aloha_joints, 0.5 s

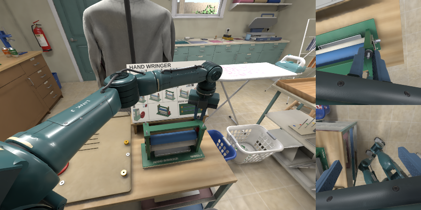R joints 120 71 -92 121 -67 108 -83, 336 -300 355, 0 0 -100, -69 -72 0, 110. L joints 88 5 -87 55 87 -92 -127, 568 16 199, 1 0 -100, 3 -100 0, 16. Torso joints 431. Base. Head 21 36. Camera 110 32 574, 75 29 -59, 36 -93 0
[1.543, 0.083, -1.511, 0.967, 1.511, -1.598, -2.225, 0.15, 2.099, 1.244, -1.602, 2.115, -1.170, 1.878, -1.446, 1.00, 0.431, 0.000, 0.000, 0.000, 0.373, 0.637]

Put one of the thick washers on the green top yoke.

[1.542, 0.084, -1.512, 0.967, 1.511, -1.597, -2.226, 0.26, 2.099, 1.244, -1.602, 2.114, -1.170, 1.878, -1.446, 1.00, 0.431, 0.000, 0.000, 0.000, 0.373, 0.637]
